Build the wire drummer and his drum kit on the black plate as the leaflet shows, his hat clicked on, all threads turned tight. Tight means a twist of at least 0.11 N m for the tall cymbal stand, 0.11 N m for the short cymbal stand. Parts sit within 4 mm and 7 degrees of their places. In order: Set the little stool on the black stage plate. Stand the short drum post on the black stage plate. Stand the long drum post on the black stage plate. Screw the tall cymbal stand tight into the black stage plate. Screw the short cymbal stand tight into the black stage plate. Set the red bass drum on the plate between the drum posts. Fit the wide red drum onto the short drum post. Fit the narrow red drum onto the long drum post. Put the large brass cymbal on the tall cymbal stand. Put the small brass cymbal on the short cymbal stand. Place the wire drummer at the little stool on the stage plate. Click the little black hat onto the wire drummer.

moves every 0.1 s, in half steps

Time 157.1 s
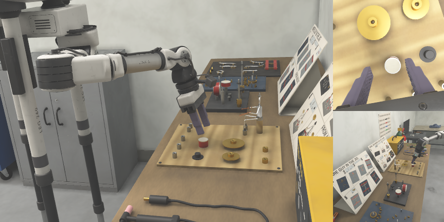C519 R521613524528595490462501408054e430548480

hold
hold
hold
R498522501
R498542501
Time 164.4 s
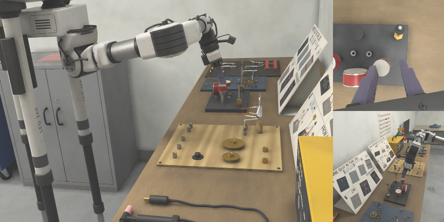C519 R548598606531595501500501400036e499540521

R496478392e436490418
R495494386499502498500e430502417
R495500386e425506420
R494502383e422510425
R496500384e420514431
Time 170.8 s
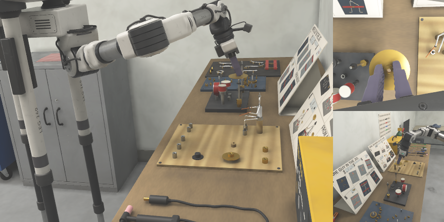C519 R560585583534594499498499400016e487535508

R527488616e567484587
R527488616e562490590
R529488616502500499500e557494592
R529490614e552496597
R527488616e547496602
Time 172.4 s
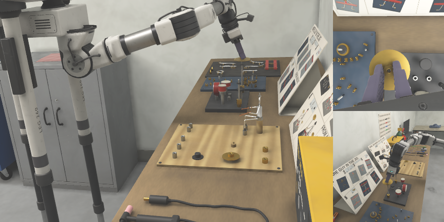C519 R575586644535594500498501400016e512536565

R498506500
R498508501
R500510502
R500510500
R500510500
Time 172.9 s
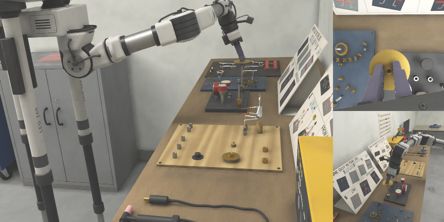C519 R575588644535594500498500400016e513538565

R500508500
R500510500
R500510500
R500510498
R500508500
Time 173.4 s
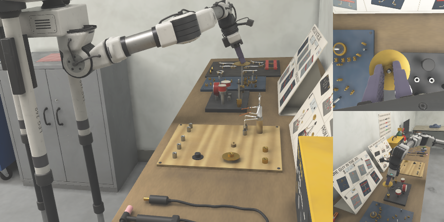C519 R575591644535594500498501400016e513539565

hold
hold
R500502500500500500515
hold
hold
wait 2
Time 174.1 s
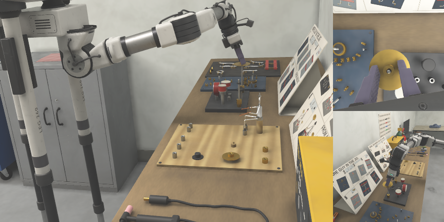C519 R575591644535594500498501400031e513539565

hold
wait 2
R498478491500500500505
R495458478e492474482
R487456445500502500500e486468447
R478474414500504502500e482476415
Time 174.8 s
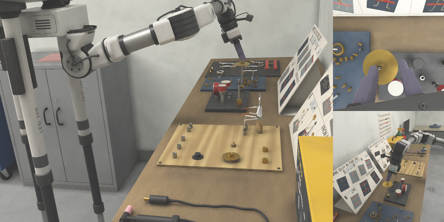C519 R573585637535594499497500400036e511535560

R475496391e477488393
R474508387501504502500e472496390
R474516387500504500500e467504393
R474518387500504500500e461504398
R473520386500504502500e456506403
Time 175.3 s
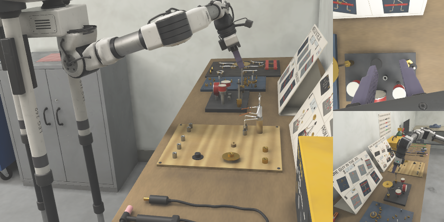C519 R566587609535594499494501400036e504534534

R473518386e449506405
R474520389500504502500e446508410
R474520389e441510413
R474520389500504502500e438512419
R474518389e431512421
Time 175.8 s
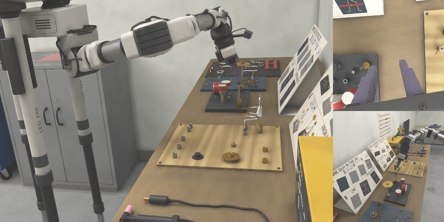C519 R559592581534594498491501400036e489536511

R474518389500504500500e428514426
R472518388e424514432
R472520388500504502500e423514438
R474520387500504502500e421516443
R474520387e420518449
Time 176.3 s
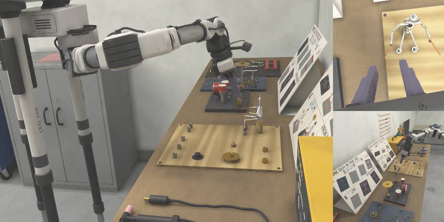C519 R552597553533594497488501401036e470540494

R473518386498504500500e418518455
R472518388e417520459
R474518389500504502500e424518467
R474520389500504502500e423516471
R472520388e424520475
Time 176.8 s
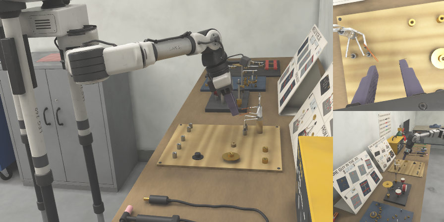C519 R545601525533594495485500401036e450545484

R472524388500504500500e429520480
R474528390e432524483
R475544399500504500500e445528489
R478556412500504500500
R486560441
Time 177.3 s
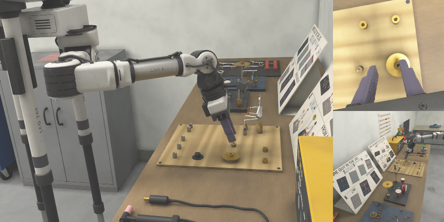C519 R539612500533594495482501402036e434552480

R493552471
R498532493
hold
R502500500
hold
R500500500
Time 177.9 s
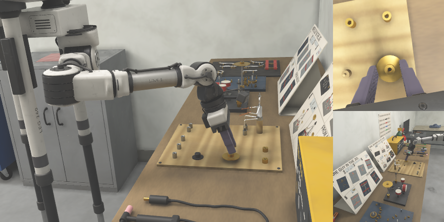C519 R539617498533594494482500402036e432556480

R500506500
R498516501
R500522502
R500522502
R500514500
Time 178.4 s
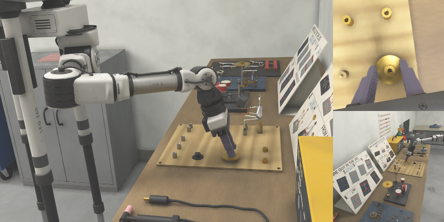C519 R538621498533594495482501402036e432558480

hold
hold
R500500500500500502464
hold
hold
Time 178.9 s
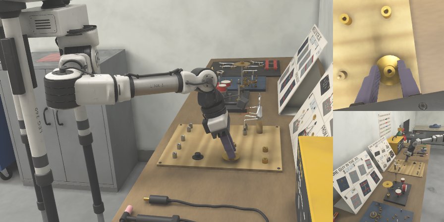C519 R538622498532595494482500402022e433558480

hold
hold
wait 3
R500478500
R501454504e502472500
R506426524e510456502
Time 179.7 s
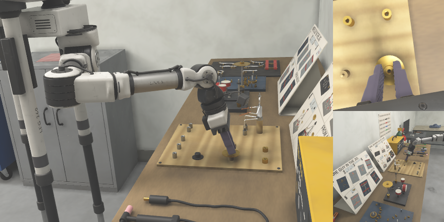C519 R538617498532595494482500402017e433556480

R512416550e521448505
R518426579500500500500e539456510
R524438596e554460513
R526460610e566470516
R529472614e573474520
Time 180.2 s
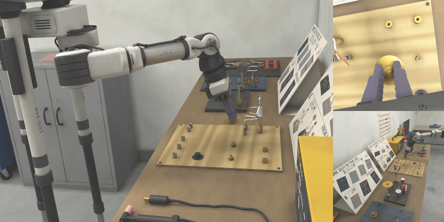C519 R543601518532595494481500402017e443546482

R529480616e580478526
R528480618e584476533
R528480618e585478538
R528480618e586478544
R529480616e588478553
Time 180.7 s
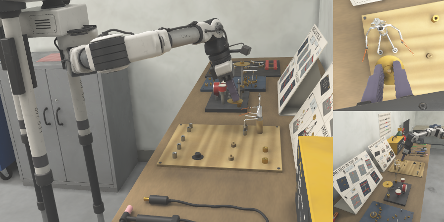C519 R551596547532595494481500402017e464540491

R529480616
R529480616
R527480616e582484570
R528480618e578480577
R527480618e574482582
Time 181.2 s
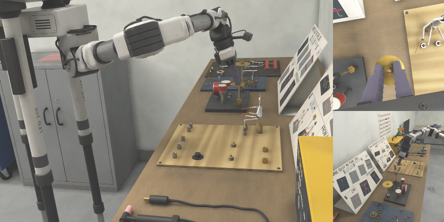C519 R558591576532595494481500402017e486535507

R527486616e570490585
R526496610e563496586
R519514583
R512528550
R505524520
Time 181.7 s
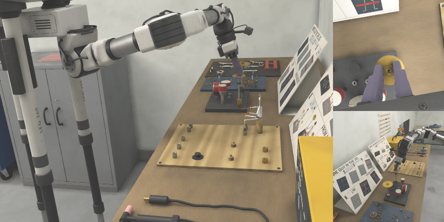C519 R563592600532595494481500402017e500535525

hold
hold
hold
R500500500
R500502502
R497506503
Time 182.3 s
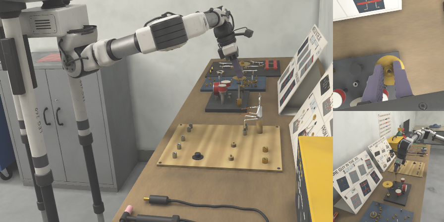C519 R564593600532595494481500402017e500536526

R497508503
R500510502
R500510500
R500510500
R500510500
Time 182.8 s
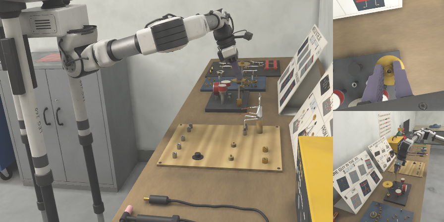C519 R563596601532595494482500402017e501537526

R500510500
R500512500
R500512500
R500508500
hold
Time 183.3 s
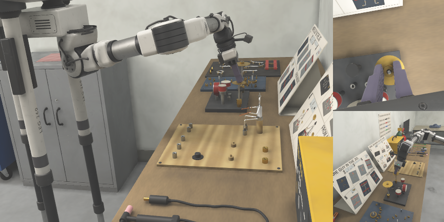C519 R563598601532595494482500402017e501539526

hold
R500502500500502502515
hold
R500502500500500500500
hold
hold
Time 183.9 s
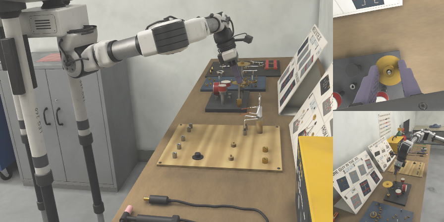C519 R563598601532595494481500402032e501539526

hold
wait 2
R499476494504512501500e495486497
R500454482509524504503e488476491
R504444450517546508500e478478474
R506454419522566512500e469490457
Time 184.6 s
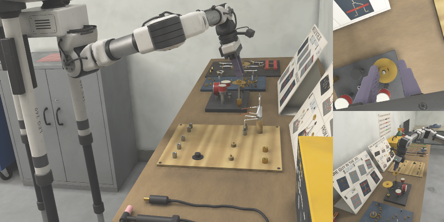C519 R564590594527596495460507409032e499535523

R509468395522578512500e463496448
R509478389520580511500e463500450
R509484389517580513500e464502454
R509486389517582515500e466502461
R509488387515582514500e467498465
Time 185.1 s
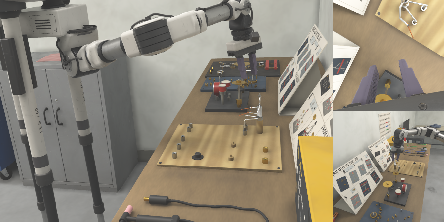C519 R566585567514599498409512459035e490535511

R509488387513582515500e474498473
R509494389509580515500e479498478
R507502397507576514500e485502484
R507520423503560511500e490506489
R503530453502542509500
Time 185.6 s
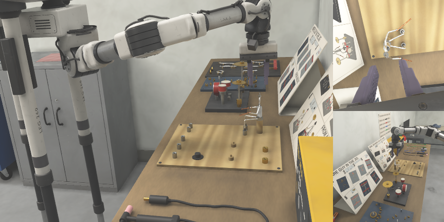C519 R568586542502600500402502521035e485536506

R502524482501520504500
hold
R500500500
R500500500498500500500
hold
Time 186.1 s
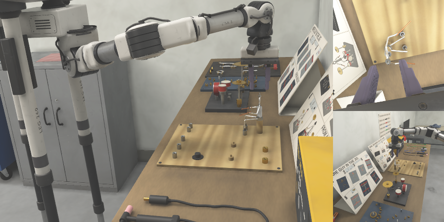C519 R568588541501600500404501526035e485537506

hold
R500520498
R503540497
R503560497
R502566500498500500500e503528495
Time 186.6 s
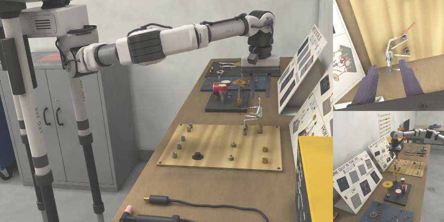C519 R568597541501600500403501526035e485541505

R500568500e501526494
R498564500e499526494
R500550500
R500532500
R500514500
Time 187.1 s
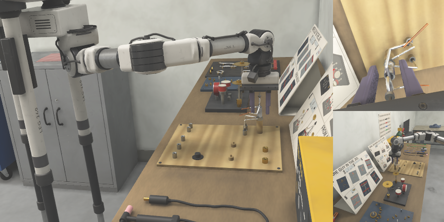C519 R568609541501600499403501526035e486547504

hold
hold
R500500500500500500465
hold
hold
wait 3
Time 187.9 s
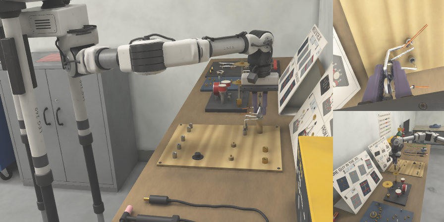C519 R568609541501600499403501526016e486547504

hold
hold
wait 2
R502484500
R502462500
R500434500e499464506
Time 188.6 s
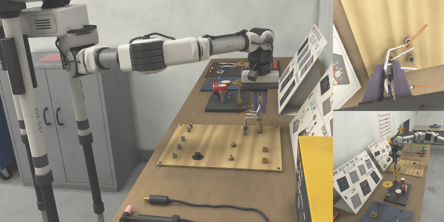C519 R568606541500600499403500526015e486546504

R501414502e494454507
R499398512e501450515
R499392529502500500500e507450522
R499402555e515452532
R497420578e523458541
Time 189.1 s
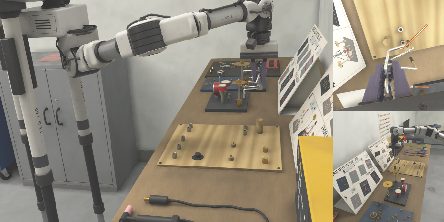C519 R568583546501600500404501526015e486534508

R498448598e532472547
R500472609e535482550
R500490617e538490555
R499498619e539496557
R497500619e538496561
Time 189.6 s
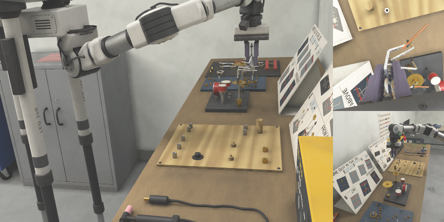C519 R568575573501600499404501526015e495529521

R498500617e538496565
R498500617e536496571
R497500619e535500575
R498506617e535504577
R498520615e532510578
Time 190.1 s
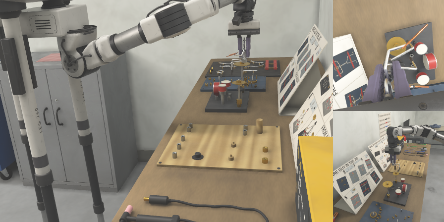C519 R568576603501600500404501526015e505529540

R499544603e528522569
R499568588e525534556
R500590560e522546534
R502600535e517548516
R501588515e510540502
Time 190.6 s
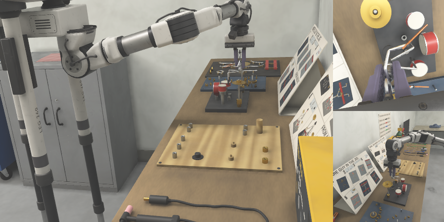C519 R568593622501600500404501526015e511538552

R501564506e505528497
R500534500
R500512500502498500500
hold
hold
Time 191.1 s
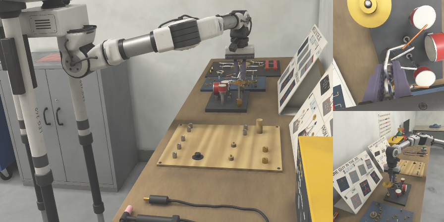C519 R568602623501600501403501525015e512542552

hold
R500502500
R502506499500502500500
R502510499500502502500
R502512499
R500512500
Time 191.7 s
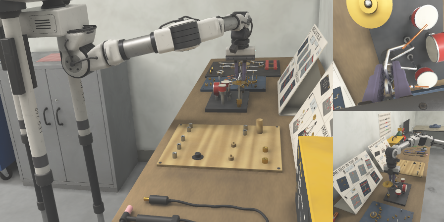C519 R568604623500600500403500526015e512543552

R500510500
R500510500
R500512500
R500512500
R500510500
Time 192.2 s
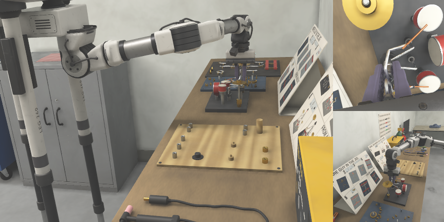C519 R568607622500600500403500526015e512544552

R500508500
hold
hold
R501504502500500500515
hold
hold
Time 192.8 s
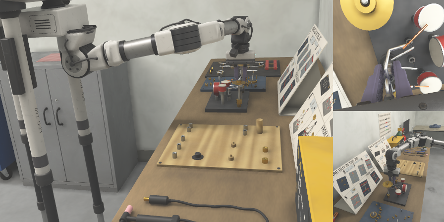C519 R568608623500600500403500526025e512545552

R500502500
hold
hold
hold
R500476500
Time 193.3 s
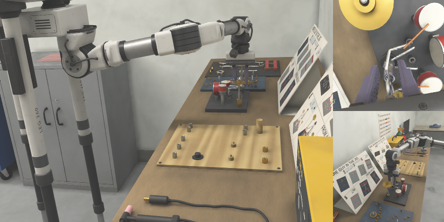C519 R568608623500600500403500526030e512545552

R500452500e495470503
R500432500
R500428500500500500512
R499422498500498500500
R495424488499492498500e487460493
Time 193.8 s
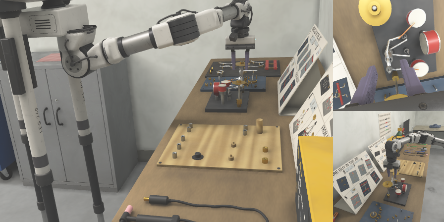C519 R568590622500600500403500525042e511538553

R480440454497482495500e479464453
R464468419497474495500e468472414
R456496396495470495500e461486391
R455514392495468495500e455492392
R454524394495466495500e448502392
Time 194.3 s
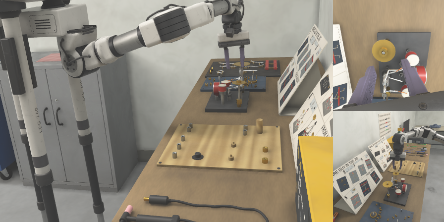C519 R559586601506600498400506502042e503531533

R454528394493466494500e443506397
R454528394493468494500e439508405
R454528396493468496500e434508409
R452528395493468496500e427510412
R454528396493468496500e424512417
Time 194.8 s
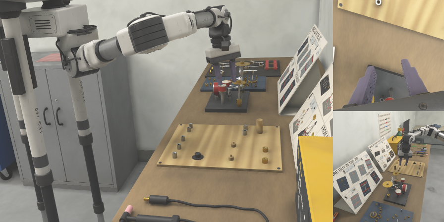C519 R546593575512599494404510473042e487533509

R454528394491468496500e416514422
R454526394491468496500e412514429
R454526396491468496500e407516434
R454526394491470496500e402518439
R454528394490470498500e398516446
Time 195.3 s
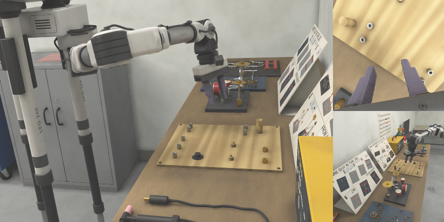C519 R535600549518598491416511447042e464537491

R454528394490470498500e394516453
R452528395488468497500e390516461
R452528395488468497500e390518469
R452526395488468497500e388518477
R454526396488470497500e389520483
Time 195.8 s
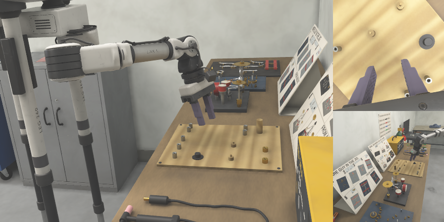C519 R523607523524596488434507425042e436542482

R455534398488470497500e395522491
R459540406488472499500e406522495
R469544433490476500500e435524498
R482544463494484499500e463524499
R493530486496492499500e486514499
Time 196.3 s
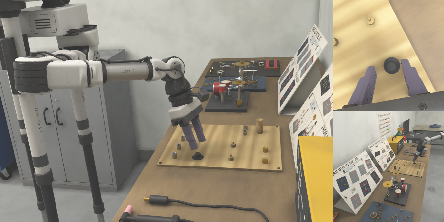C519 R515617506528595486450502413042e416548480

Re496504499
hold
hold
R500516500
R500532500
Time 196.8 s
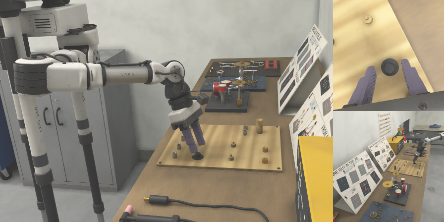C519 R515620505528595485451501413042e416550480

R500536500
R500526500
hold
R500504500
hold
R500500500500500500460
R500500500500500500460
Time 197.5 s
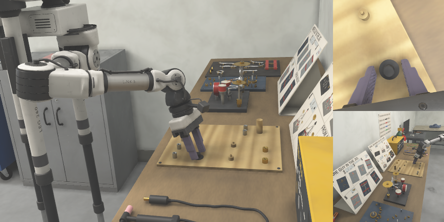C519 R515624505528595485451501413042e416552480

R500500500500500500460
hold
R500500500500500500472
hold
hold
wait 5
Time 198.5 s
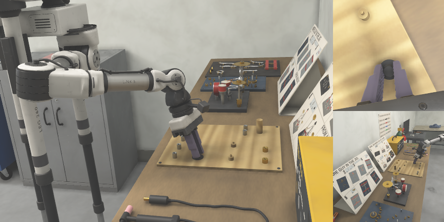C519 R515624505528595485451501413017e416552480

R502478507500498500500
R508456518500496500500
R518442544500492500500
R528444571500490502500e553464501
R537452592500488502500e579464505
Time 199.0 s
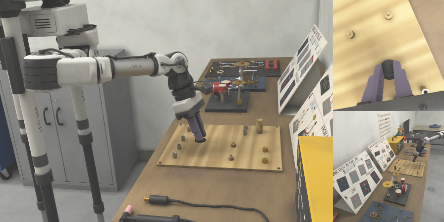C519 R519613516529595486456500410017e422547480

R541460601502488500500e590472510
R541466603502488500500
R541468603500488500500
R540470605500486500500
R542470605500486500500e601480531
